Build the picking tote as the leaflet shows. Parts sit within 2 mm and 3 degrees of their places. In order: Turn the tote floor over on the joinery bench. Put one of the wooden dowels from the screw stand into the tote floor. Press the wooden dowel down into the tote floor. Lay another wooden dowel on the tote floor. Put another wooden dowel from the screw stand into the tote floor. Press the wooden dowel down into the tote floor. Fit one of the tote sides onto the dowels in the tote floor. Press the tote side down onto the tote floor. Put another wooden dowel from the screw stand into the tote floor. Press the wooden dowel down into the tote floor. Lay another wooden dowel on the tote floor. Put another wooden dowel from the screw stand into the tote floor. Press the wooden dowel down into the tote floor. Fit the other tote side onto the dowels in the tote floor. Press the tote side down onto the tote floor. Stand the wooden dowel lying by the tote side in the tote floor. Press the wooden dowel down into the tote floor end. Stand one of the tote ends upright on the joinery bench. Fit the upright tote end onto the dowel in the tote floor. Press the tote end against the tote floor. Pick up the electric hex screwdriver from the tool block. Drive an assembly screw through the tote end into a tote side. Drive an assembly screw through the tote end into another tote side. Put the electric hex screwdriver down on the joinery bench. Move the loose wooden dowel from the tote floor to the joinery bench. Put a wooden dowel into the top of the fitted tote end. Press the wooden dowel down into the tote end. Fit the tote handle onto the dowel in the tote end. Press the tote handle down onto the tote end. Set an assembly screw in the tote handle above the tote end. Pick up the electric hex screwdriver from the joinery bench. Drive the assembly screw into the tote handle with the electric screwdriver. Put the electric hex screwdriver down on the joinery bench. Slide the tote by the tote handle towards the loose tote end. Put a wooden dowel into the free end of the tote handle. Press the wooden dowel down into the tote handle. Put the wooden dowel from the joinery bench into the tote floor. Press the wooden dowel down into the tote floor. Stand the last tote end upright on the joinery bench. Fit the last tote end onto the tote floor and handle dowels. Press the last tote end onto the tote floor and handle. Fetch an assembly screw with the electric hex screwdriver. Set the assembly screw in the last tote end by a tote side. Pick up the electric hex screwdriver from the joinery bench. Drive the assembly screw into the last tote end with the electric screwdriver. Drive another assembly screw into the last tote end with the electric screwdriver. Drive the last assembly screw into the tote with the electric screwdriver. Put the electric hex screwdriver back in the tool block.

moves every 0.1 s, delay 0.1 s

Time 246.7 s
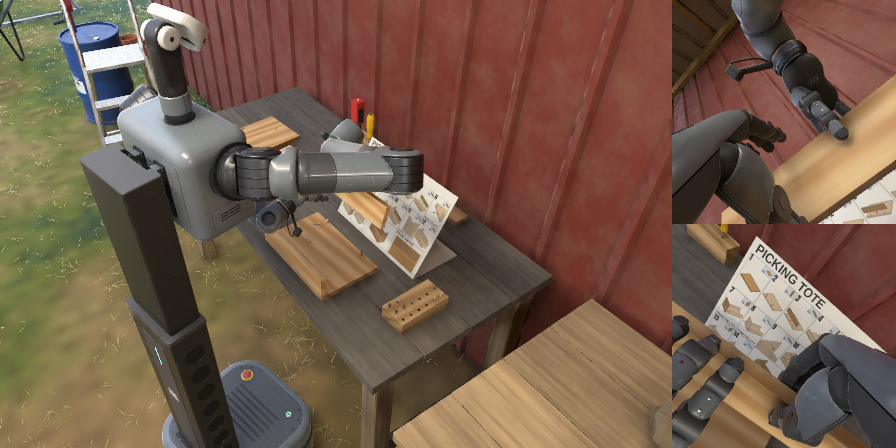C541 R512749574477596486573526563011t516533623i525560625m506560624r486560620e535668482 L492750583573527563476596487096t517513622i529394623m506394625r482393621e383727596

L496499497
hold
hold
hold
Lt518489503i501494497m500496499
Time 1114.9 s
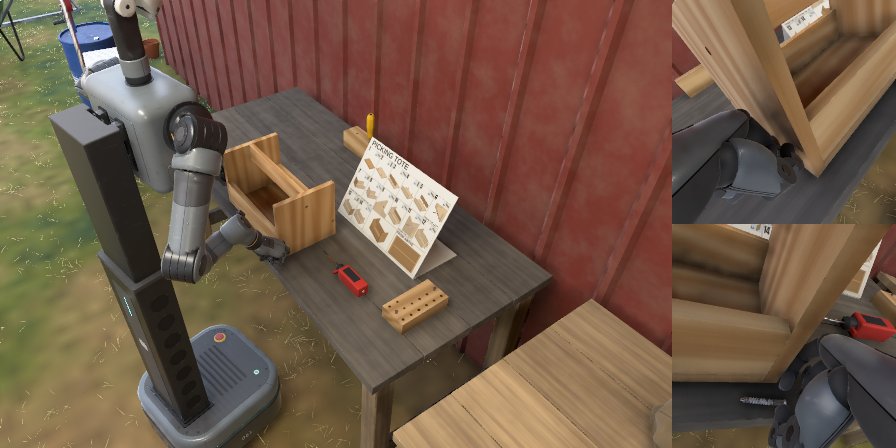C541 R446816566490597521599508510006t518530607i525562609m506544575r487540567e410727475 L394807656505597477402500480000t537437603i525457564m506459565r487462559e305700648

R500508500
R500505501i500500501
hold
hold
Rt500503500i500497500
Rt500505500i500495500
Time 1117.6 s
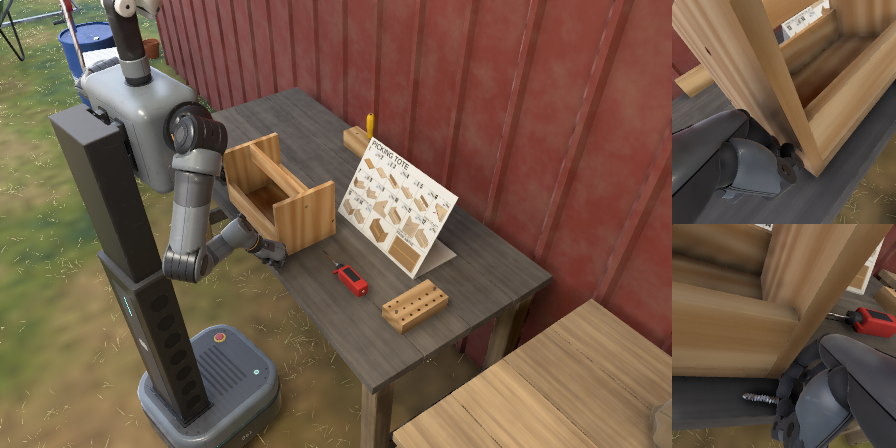C541 R446819566490597521599509509000t517536607i524552609m506545565r487542558e410728476 L394807656505597477402500480000t537437603i525457564m506459565r487462559e305700648

R500492501
R500491500
R501490498
R503489495
R506489492t500503499i500497498m500500501
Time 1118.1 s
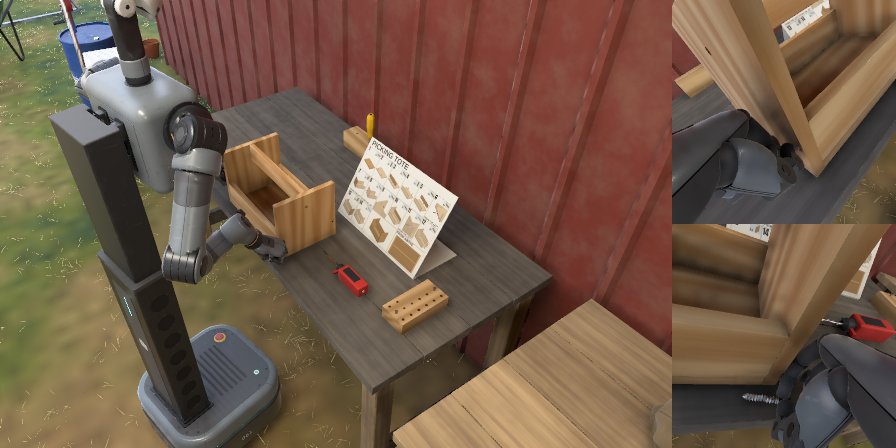C541 R446814566490597521599509509000t517536607i524552609m506545565r487542558e411727474 L394807656505597477402500480000t537437603i525457564m506459565r487462559e305700648

R507488490t500502499i500498498m500499502r500500501
R508487489m500499503r500499502
R507488489
R504493493
hold
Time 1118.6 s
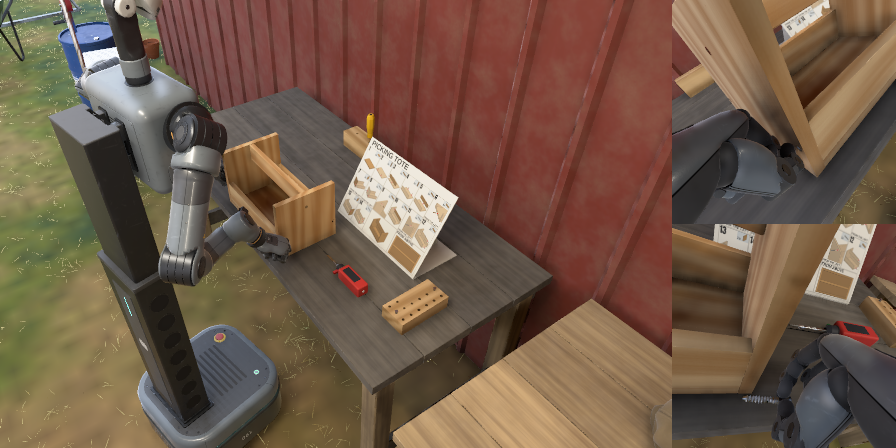C541 R450808560490597521599509510000t517536607i524553609m506544568r487541560e411723468 L394807656505597477402500480000t537437603i525457564m506459565r487462559e305700648

hold
hold
R509496496499497499500
R517493492499494499500
R519493494499494499500e519495491
R517494499499496499500e517499496
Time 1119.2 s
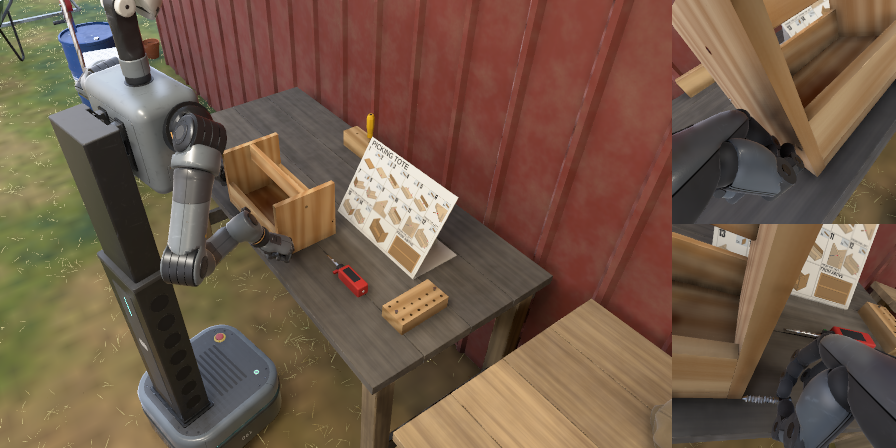C541 R453806558490598520599508514000t517536607i524553609m506544568r487541560e414721466 L394807656505597477402500480000t537437603i525457564m506459565r487462559e305700648

R515496506499498499500e513503503
R512497511
R506499508
hold
hold
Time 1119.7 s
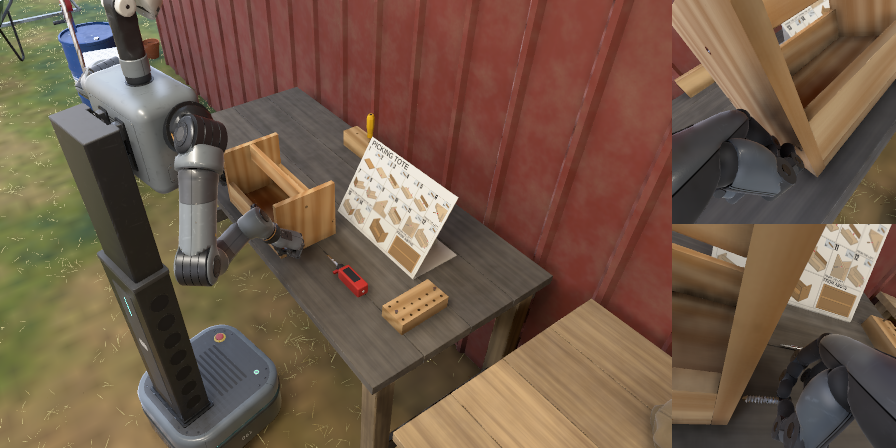C541 R460804561490598518598507518000t517536607i524553609m506544568r487541560e421722467 L394807656505597477402500480000t537437603i525457564m506459565r487462559e305700648

hold
R499499501499499499500
R498499502498499499500
R498499504
R498499504
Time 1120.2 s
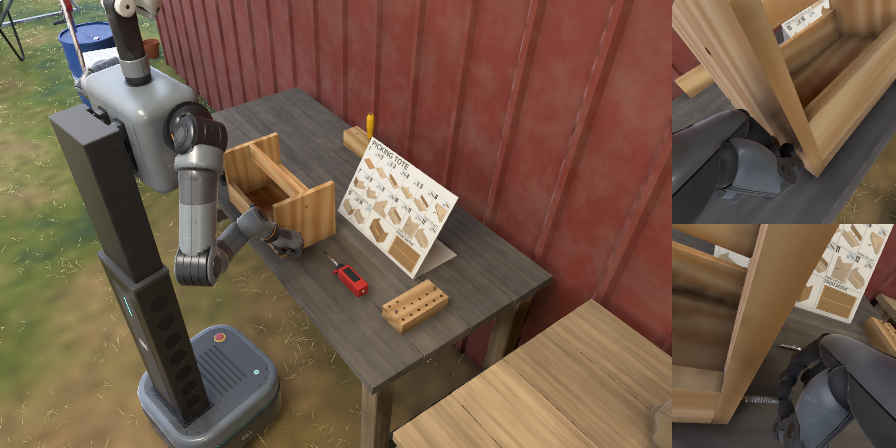C541 R460804561491598517598506518000t517536607i524553609m506544568r487541560e421723467 L394807656505597477402500480000t537437603i525457564m506459565r487462559e305700648

R497500504
R497500503
R497500504
R497500504
R497500504
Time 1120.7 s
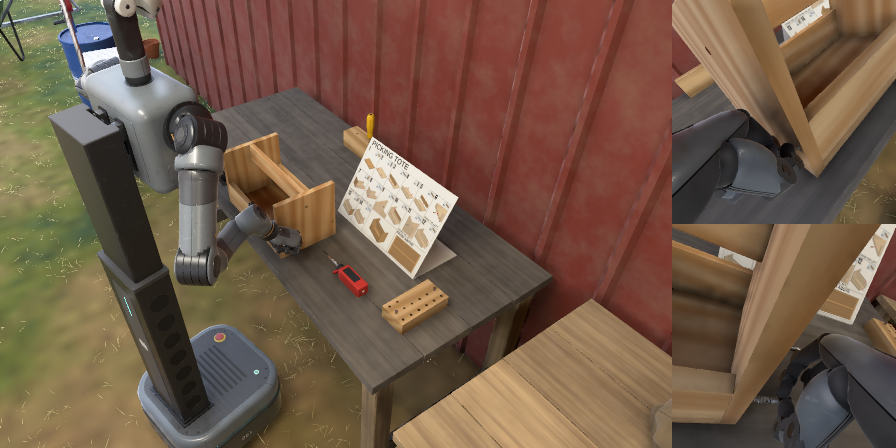C541 R458804564491598516598506518000t517536607i524553609m506544568r487541560e420724469 L394807656505597477402500480000t537437603i525457564m506459565r487462559e305700648

R497500504
R497500505
R497500504
R498500503
hold
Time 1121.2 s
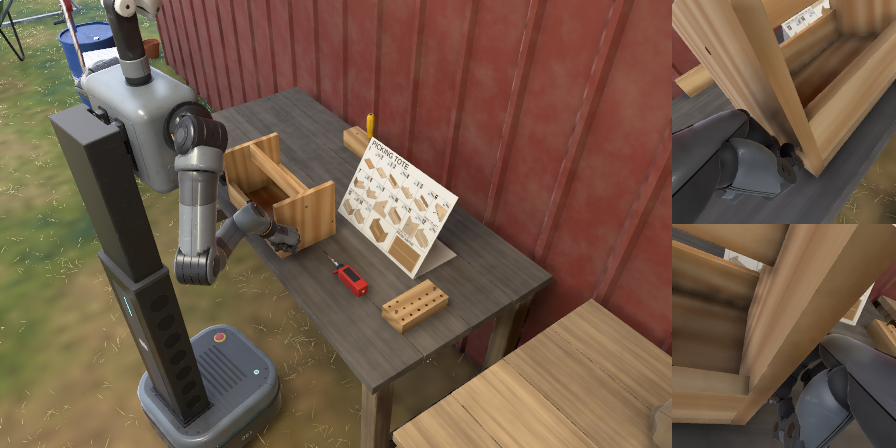C541 R457804566491598516598506518000t517536607i524553609m506544568r487541560e419725470 L394807656505597477402500480000t537437603i525457564m506459565r487462559e305700648

hold
Rt502503499i500497498r500500501
hold
R500500500i500496498
R500500499t502502499i500497498
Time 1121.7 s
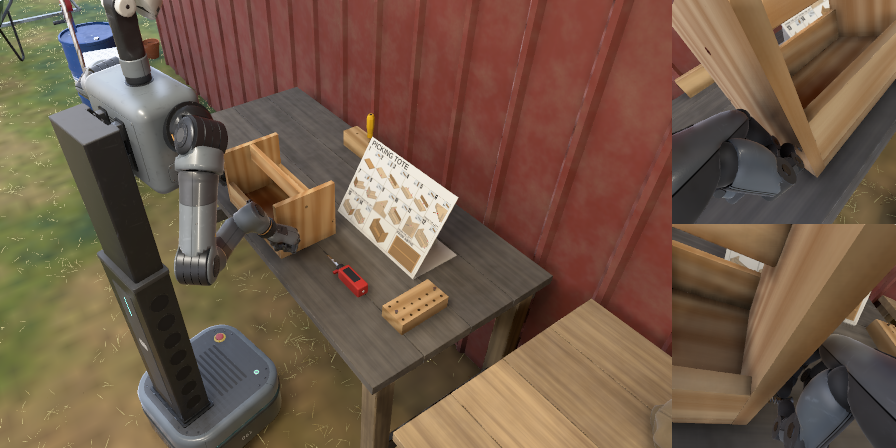C541 R457804566491598516598506518000t517537607i524553609m506544568r487541561e419725471 L394807656505597477402500480000t537437603i525457564m506459565r487462559e305700648

Rt500501500i500499500
Rt500499500i500501500
Ri500502500
Rt500498500i500502500
Rt500496500i501504500m500500501
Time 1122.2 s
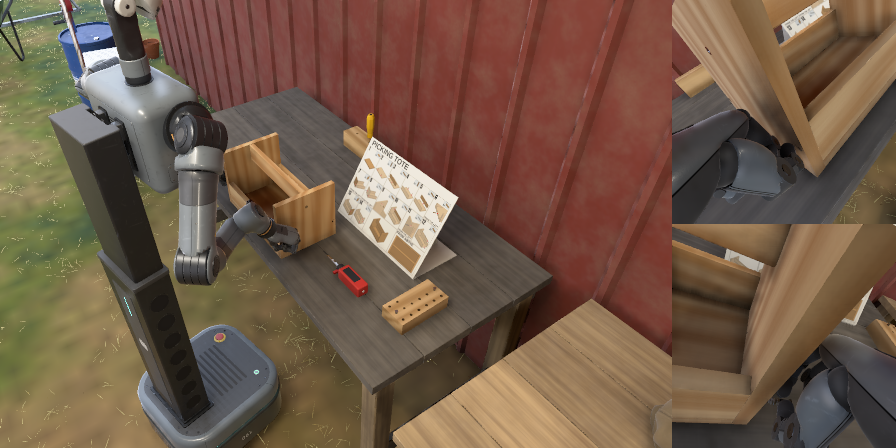C541 R457804566491598516598506518000t517536607i525554609m506544568r487541561e419725470 L394807656505597477402500480000t537437603i525457564m506459565r487462559e305700648

Rt500492501i501510500m500500504r500499503
Rt500494500m500500505r500499504
Rm500500505r500500504
Rr500500503
hold
